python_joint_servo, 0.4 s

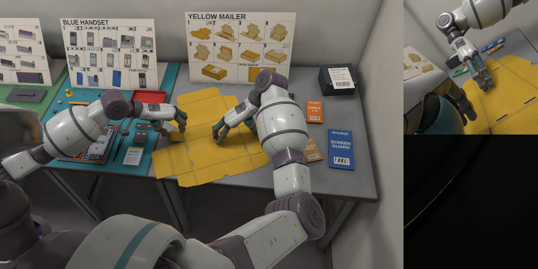R joints 64 27 -35 73 81 -100 -90, 716 -180 21, 0 3 -100, -45 89 3, 119, tips 22 -14 152, 30 130 154, 6 130 154. L joints 50 38 -42 108 61 -52 -16, 663 42 58, 13 -21 -97, -51 82 -25, 33, tips 21 -26 155, 30 -80 155, 6 -80 154. Torso joints 494. Base. Camera 22 -358 986, 55 25 -79, 29 -95 -10
right.servo_j([1.112, 0.479, -0.615, 1.267, 1.422, -1.743, -1.572])
right.gripper.move(0.119)
right.move_thumb(0.022, -0.014, 0.152)
right.move_index(0.030, 0.130, 0.154)
right.move_middle(0.006, 0.130, 0.154)
left.servo_j([0.880, 0.664, -0.738, 1.888, 1.058, -0.913, -0.275])
left.gripper.move(0.033)
left.move_thumb(0.021, -0.026, 0.155)
left.move_index(0.030, -0.080, 0.155)
left.move_middle(0.006, -0.080, 0.154)
torso.move(0.494)
base.move(0.000, 0.000, 0.000)

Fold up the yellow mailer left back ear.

right.servo_j([1.113, 0.475, -0.632, 1.263, 1.398, -1.736, -1.566])
right.move_thumb(0.023, -0.012, 0.153)
right.move_middle(0.005, 0.134, 0.154)
left.servo_j([0.934, 0.613, -0.749, 1.861, 1.049, -0.946, -0.257])
left.gripper.move(0.013)
left.move_thumb(0.022, -0.047, 0.150)
torso.move(0.493)
